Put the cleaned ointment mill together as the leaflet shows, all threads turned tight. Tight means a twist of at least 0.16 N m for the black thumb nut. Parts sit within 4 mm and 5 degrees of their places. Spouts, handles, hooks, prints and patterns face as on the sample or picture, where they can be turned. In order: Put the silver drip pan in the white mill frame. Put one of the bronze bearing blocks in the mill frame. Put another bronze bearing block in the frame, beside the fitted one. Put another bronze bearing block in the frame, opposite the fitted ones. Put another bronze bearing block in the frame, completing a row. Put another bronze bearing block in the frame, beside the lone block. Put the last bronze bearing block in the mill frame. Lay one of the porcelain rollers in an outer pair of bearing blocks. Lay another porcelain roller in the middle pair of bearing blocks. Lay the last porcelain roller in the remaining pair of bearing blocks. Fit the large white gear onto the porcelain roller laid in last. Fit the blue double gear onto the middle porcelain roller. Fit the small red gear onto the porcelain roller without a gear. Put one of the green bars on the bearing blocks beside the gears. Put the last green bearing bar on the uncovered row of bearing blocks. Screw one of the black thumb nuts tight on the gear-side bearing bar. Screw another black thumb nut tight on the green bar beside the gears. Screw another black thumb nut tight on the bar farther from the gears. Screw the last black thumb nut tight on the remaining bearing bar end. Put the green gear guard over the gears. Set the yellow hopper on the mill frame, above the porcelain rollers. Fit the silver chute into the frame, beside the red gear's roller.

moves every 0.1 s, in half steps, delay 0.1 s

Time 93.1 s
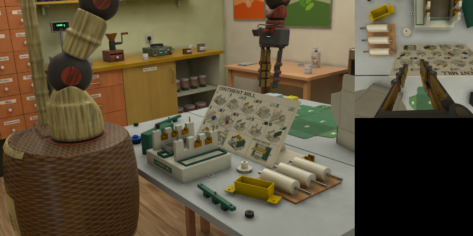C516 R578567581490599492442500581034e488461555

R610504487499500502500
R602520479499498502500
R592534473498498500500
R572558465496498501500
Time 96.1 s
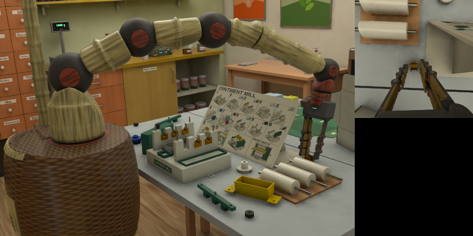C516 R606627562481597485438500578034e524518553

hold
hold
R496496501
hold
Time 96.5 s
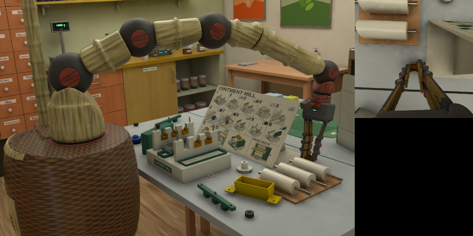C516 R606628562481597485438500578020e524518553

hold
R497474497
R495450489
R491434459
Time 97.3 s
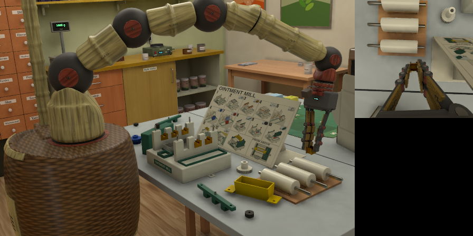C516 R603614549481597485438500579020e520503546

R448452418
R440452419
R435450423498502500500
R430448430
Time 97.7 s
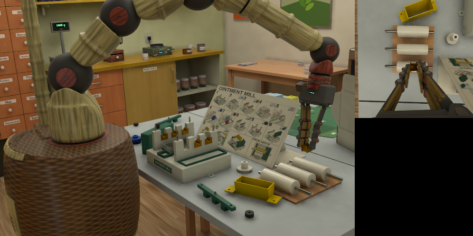C516 R592605530482597485439500579020e511487536

R424448437
R418448445500502502500
R413446452
R409446463499502502500
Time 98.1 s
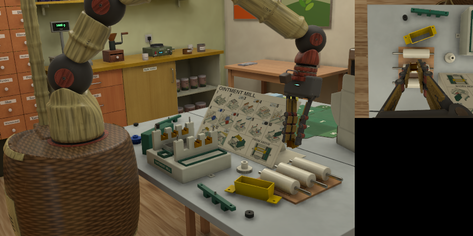C516 R574593514482597486440500580020e495468528

R406446475499502502500
R403446488
R401448496
R399450509499502502500
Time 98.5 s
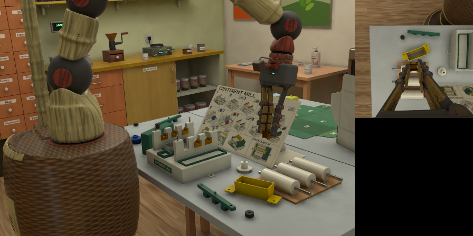C516 R556584510482597486441501580020e482458527

R400454521
R403458535500502502500
R406462546
R406470557500502502500
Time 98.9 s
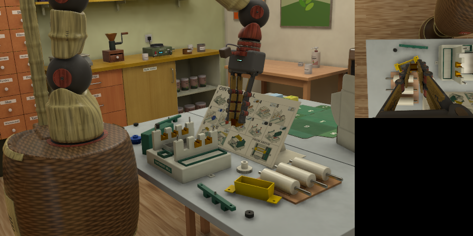C516 R533574514482597485442501581020e458445530

R411476566
R417484575501502504500
R422494580
R431510584502502501500
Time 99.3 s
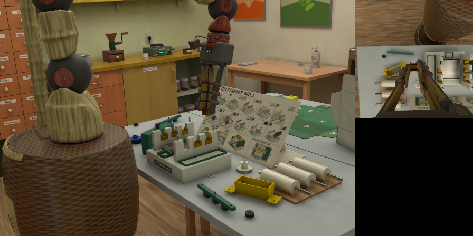C516 R516570526481597485442502582020e445441533

R440524586
R451548581502502501500
R465568572
R479578552502502501500
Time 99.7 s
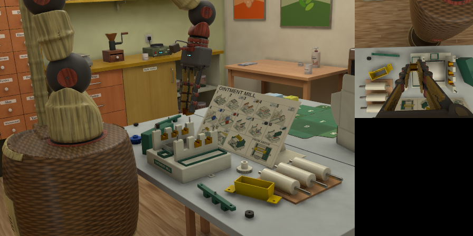C516 R502578545481597485443501582020e442442538

R489578531
R495564513502502500500
R499546504
R498522500
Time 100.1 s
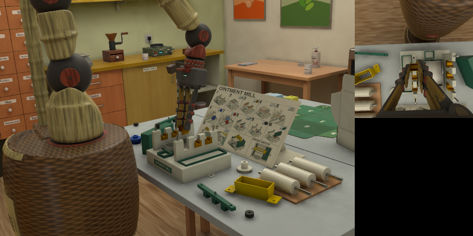C516 R500594551480597486444501583020e451446542

hold
hold
hold
R500498500
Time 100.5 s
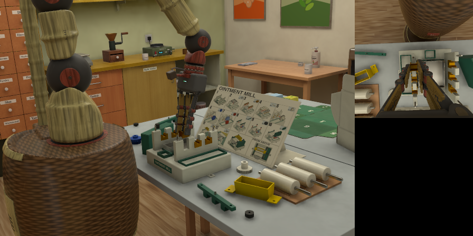C516 R500596551480597486444501583020e451446542

R502500500
hold
R501498498
hold
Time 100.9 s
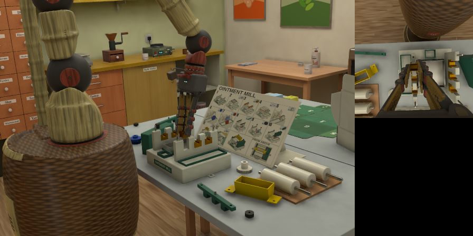C516 R501596552480597486444500583020e452447542

hold
hold
R498498499
R498502499
R498506499
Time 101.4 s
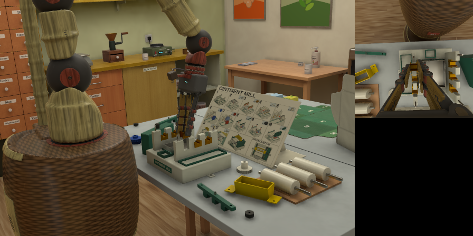C516 R501596551480597486444500583020e452447542

R498508499
R500508500
R500508500
R500506498
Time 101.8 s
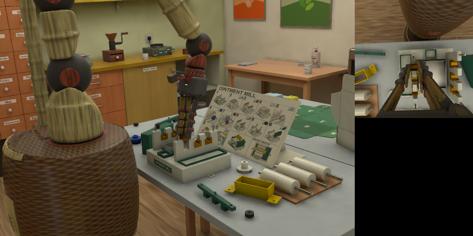C516 R501599552480597486444500583020e454448543

R500506498
R498506499
R498508499
R500508498
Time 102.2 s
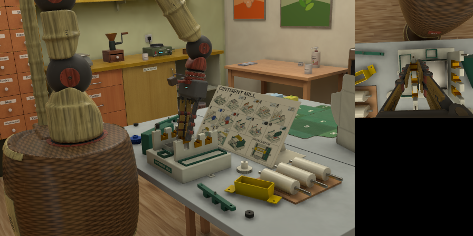C516 R501601551480597486444500583020e455449543

R500508498
R500508498
R498506499
R500506498
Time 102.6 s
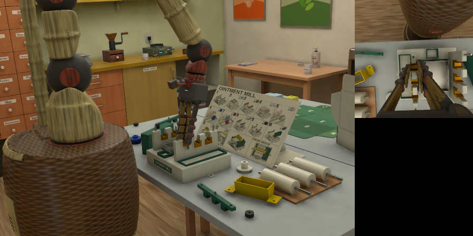C516 R501603551480597486444500583020e457450544

R500508498
R500508498
R500508498
R498508499500500500500
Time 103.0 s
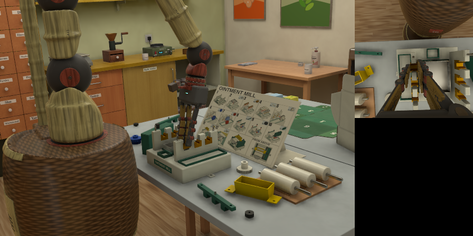C516 R501605551480597486444500583020e459451544

R498508499
R500504498
hold
hold
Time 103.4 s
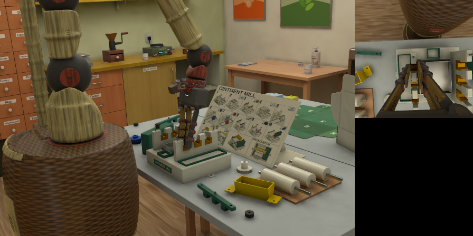C516 R501607551480597486444500583020e460452545

R500498498
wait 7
R500498498500500500514
hold
hold
hold
hold
hold
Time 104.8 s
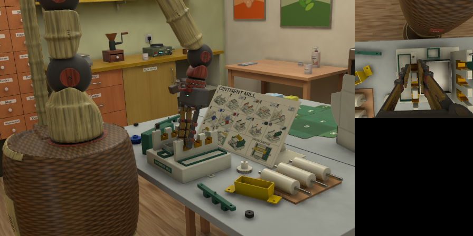C516 R501607551480597486444500583029e460452545

hold
R498496499
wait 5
R498496499
hold
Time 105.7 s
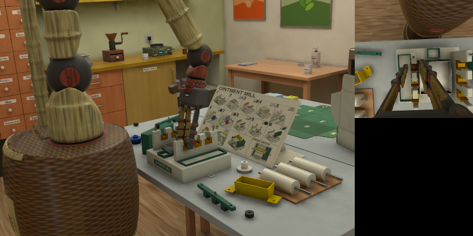C516 R501607551480597486444500583034e460452545

hold
R498498499
hold
R500494498
R502476501
R510456506500498500521
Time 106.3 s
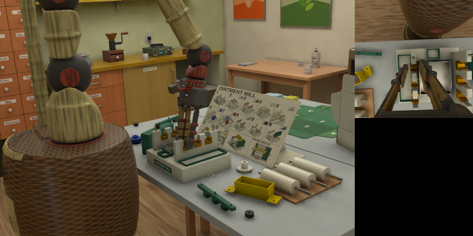C516 R501606551480597486444500583034e460451545

R524440505504490499500
R536436498506480501500
R552452486508472500500
R565476479508466500500
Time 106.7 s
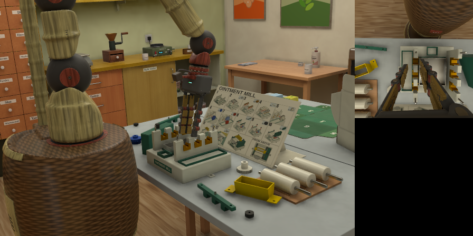C516 R507594552481597487436498577038e455447542

R572490473510464500500
R573496471510462500500
R571498469508462498500
R569502470507462496500
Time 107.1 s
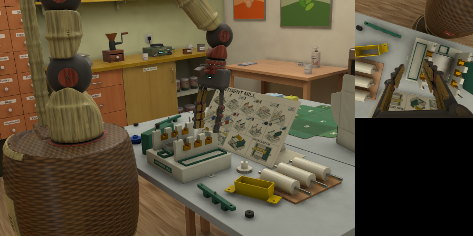C516 R523592546484598490418492556055e463449540

R569504470507464496500
R569506470507464496500
R569508472507462496500
R569510472507462496500
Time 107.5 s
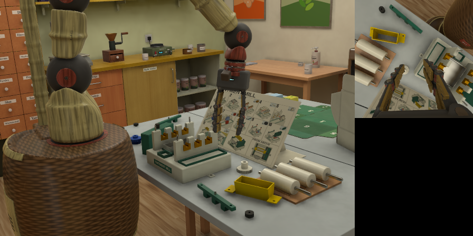C516 R538594540488599492405491531055e472454537

R567512470507462496500
R567512470507462494500
R567512470507462494500
R565514471505464495500
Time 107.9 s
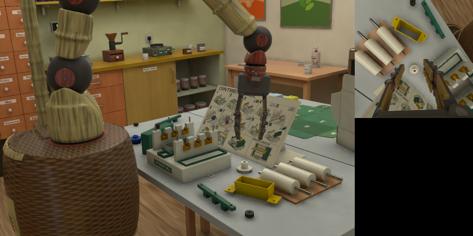C516 R553597533491599495400492502055e482459534

R566518473505464495500
R566522473505462495500
R564524473504462493500
R562526473504462493500
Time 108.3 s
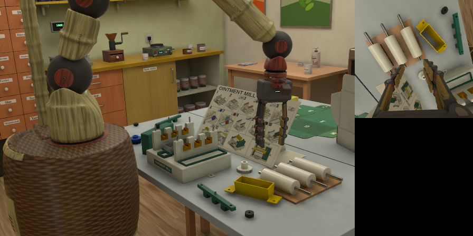C516 R568602527495600497403494474055e491467530

R558530474503464493500
R550536478503466493500
R534536486503472495500
R515528494501482496500
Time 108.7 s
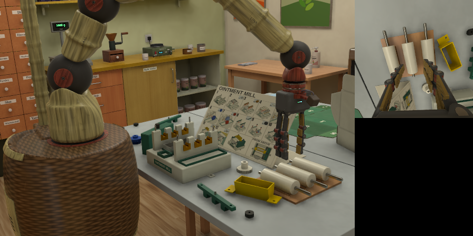C516 R580610522499600499413498450055e500475527

R504514499499492496500
hold
hold
hold
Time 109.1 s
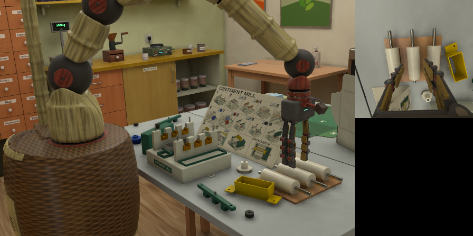C516 R582613521500600499416500445055e500477527

hold
R497496503
hold
hold
hold
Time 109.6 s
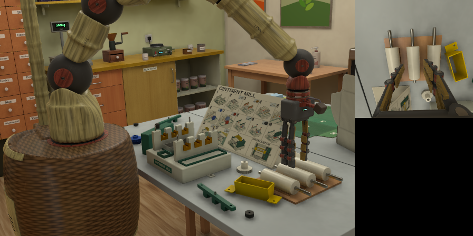C516 R582613522500600499416500445055e500476527

R496514501502498500500
R497530503
R496540501
R500536500500500500476
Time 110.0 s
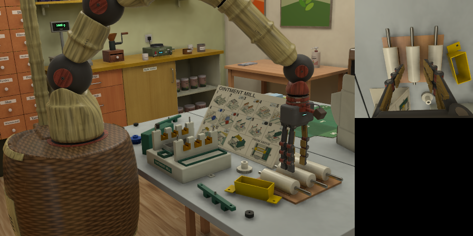C516 R581618522500600500417500444055e502478527

R498528500
R496518501
R498506500
hold
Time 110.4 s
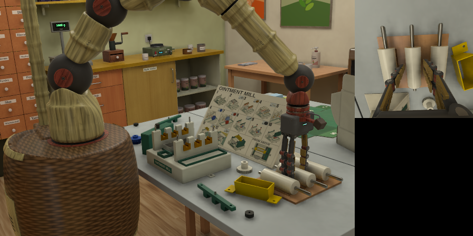C516 R581624522500600500417500444048e505483527

hold
hold
hold
hold
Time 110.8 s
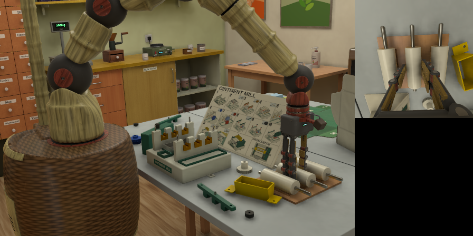C516 R581624522500600500417500444042e505483527

R496470501
R491444504
R475414514
R448400524
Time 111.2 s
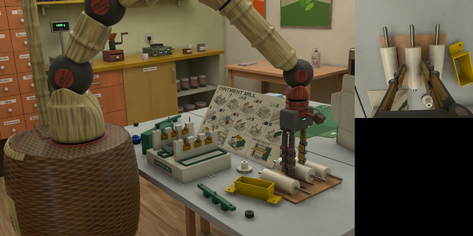C516 R580618522500600500417500445042e502480527

R428406533
R417424540
R408442544
R406450544
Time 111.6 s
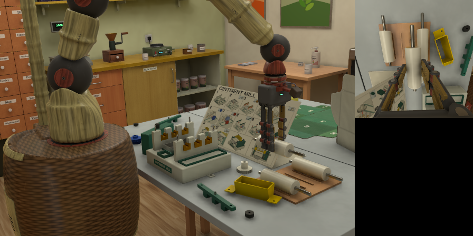C516 R562600531501600500417500445042e483461532

R402456547
R400462548
R396466549
R398470548
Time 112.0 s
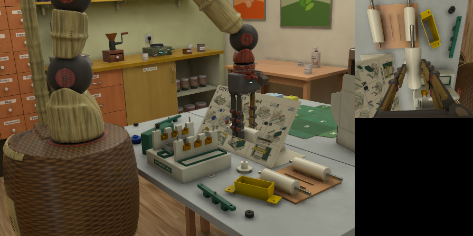C516 R541593541501600500417501445042e466451536

R396474549
R395480551
R397482551
R396486549
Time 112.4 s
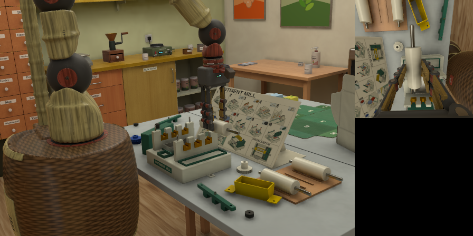C516 R519590551501600500417501445042e448444538

R394492549
R396500549
R406508544
R418516537
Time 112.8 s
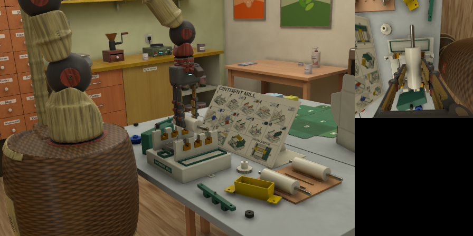C516 R500591560501600500417500444042e437442538

R444524525
R470526513
R489516505
R498500500500500500500
